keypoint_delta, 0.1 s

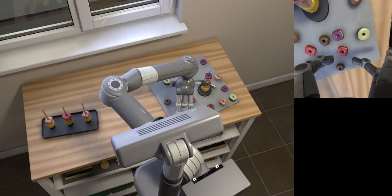R 190 1361 877, 0 100 0, 0 0 -100, 49, tips 0 -37 158, 30 124 157, 0 35 160, -30 124 157. Base. Camera 2266, 0 84 54, 100 0 0

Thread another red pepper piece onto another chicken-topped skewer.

R500500501499501503499500494t500500500i500500500m500500500r500500500 B500500500
